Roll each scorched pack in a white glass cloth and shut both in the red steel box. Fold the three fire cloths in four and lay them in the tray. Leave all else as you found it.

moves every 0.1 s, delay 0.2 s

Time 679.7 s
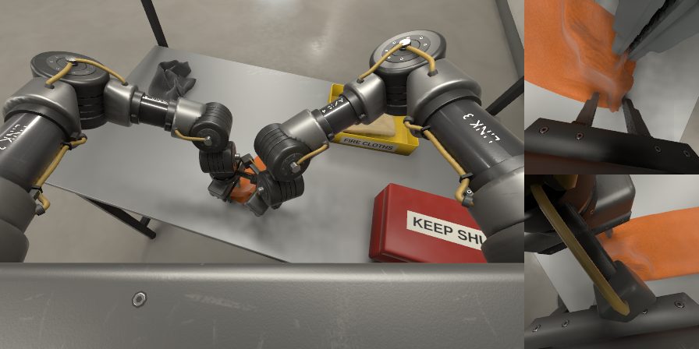C561 R496656315477594527561493579003e558564329 L477667324504600504454506411040e420571327 E500561

L502501503
L501501503501500500497
L501501503
L501501502500500500497
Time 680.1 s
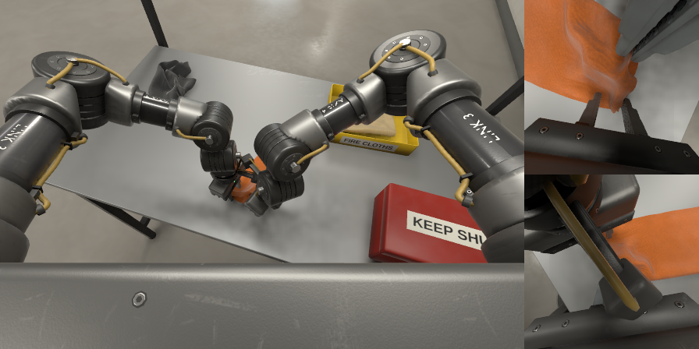C561 R496656315477594526561493579003e557564329 L478667324504600505454506411034e421571327 E500561

L501501503
L502501502500500500497
L502501502
L501501502500500500497
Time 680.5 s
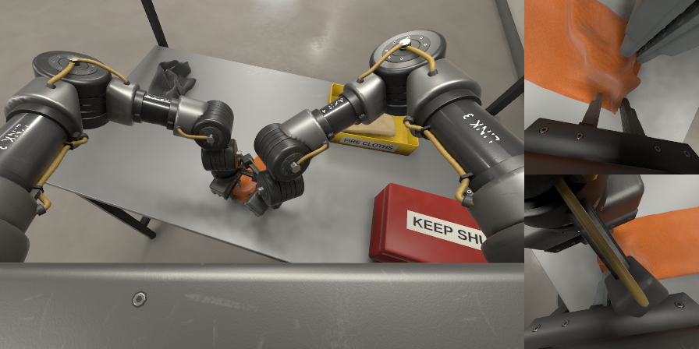C561 R496656315477594527561493579003e558564329 L478667325504600505454506411029e421571328 E500561

L501501502
L501500502500500500497
L501500503
L501501504500500500497
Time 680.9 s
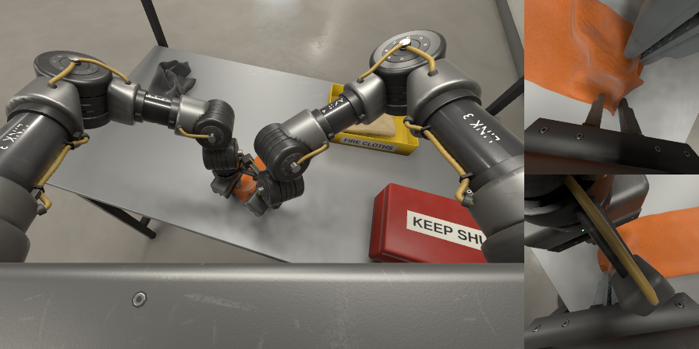C561 R496656315477594527561493579003e558564329 L479667326504600505454506411022e422571328 E500561

L501501503
L501501501500500500497
hold
L500501500500500500497
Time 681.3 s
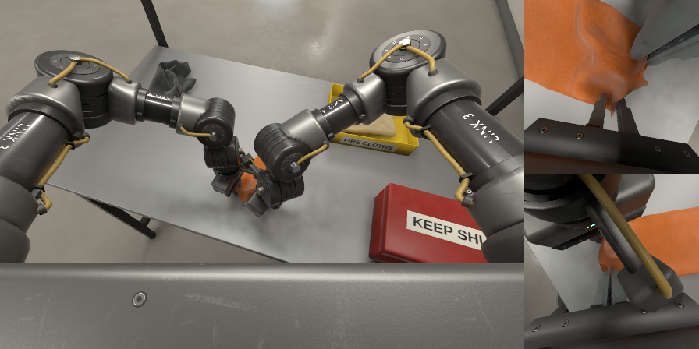C561 R496656315477594527561493579003e557564329 L479667327504600505454506412016e422571328 E500561

hold
L500501499500500500497
hold
L499501499499500500497
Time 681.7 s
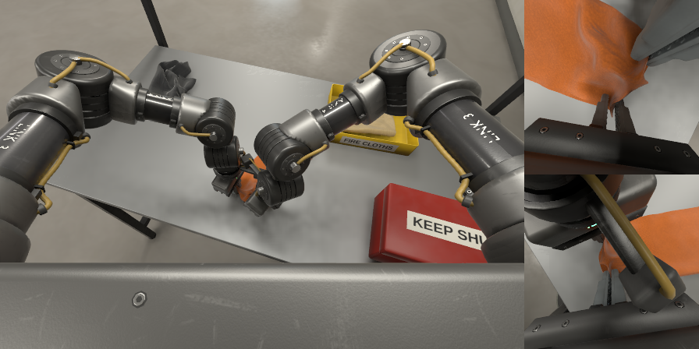C561 R496656315477594526561493579003e557564329 L480667327504600505454507412011e422571328 E500561

hold
L499501500500500500497
hold
hold
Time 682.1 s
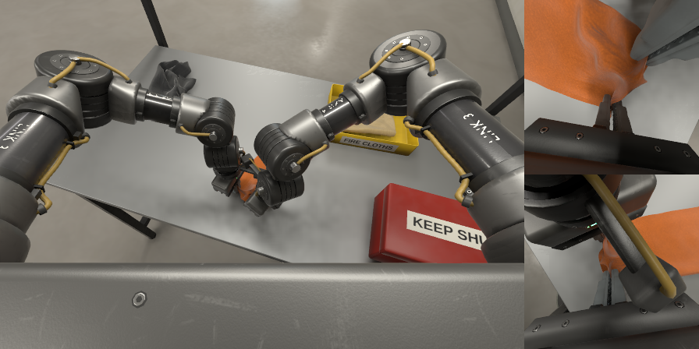C561 R496656315477594527561493579003e557564329 L480667327504600505454506411005e422571328 E500561

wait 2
L500501499500500500507
L500500499
L500499500
L500498500
